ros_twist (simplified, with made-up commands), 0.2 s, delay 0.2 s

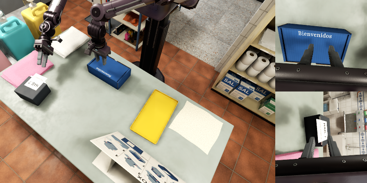R 729 -285 969, 79 50 -36, 38 7 92, 30. L 534 -21 1005, 0 0 -100, 3 -100 0, 36. Base. Camera 998 454 1749, -48 -23 -85, -55 83 9

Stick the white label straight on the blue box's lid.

right_twist: {linear: {x: 0.078, y: 0.045, z: -0.038}, angular: {x: 0.03, y: -0.16, z: 0.00}}
right_gripper: {position: 0.027}
left_twist: {linear: {x: 0.000, y: 0.000, z: 0.000}, angular: {x: 0.00, y: 0.00, z: 0.00}}
left_gripper: {position: 0.036}
cmd_vel: {linear: {x: 0.000, y: 0.000}, angular: {z: 0.00}}
